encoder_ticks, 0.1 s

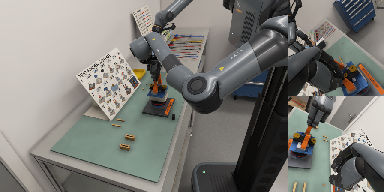R joints 88 106 -110 126 107 -26 -24, 477 -323 253, 0 0 -100, 70 71 0, 14, tips 17 31 123, 25 62 124, 6 62 124, -13 40 66. L joints 50 26 -53 100 81 -72 -40, 463 -104 227, -1 -4 -100, 32 95 -4, 9, tips 17 -34 123, 25 -60 124, 6 -60 124, -13 -42 57. Torso joints 837. Base. Camera 425 713 660, 11 -83 -55, -99 -7 -9
3045,3256,794,3485,3267,1750,1777,14,17,31,123,25,62,124,6,62,124,-13,40,66,2617,2340,1444,3186,2974,1229,1592,9,17,-34,123,25,-60,124,6,-60,124,-13,-42,57,837,0,0,2048

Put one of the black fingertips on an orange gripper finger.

3045,3255,794,3485,3267,1750,1776,14,17,31,123,25,63,124,6,62,124,-13,40,66,2609,2336,1431,3180,2956,1241,1598,0,19,-52,117,24,-49,121,6,-52,121,-13,-41,57,837,0,0,2048
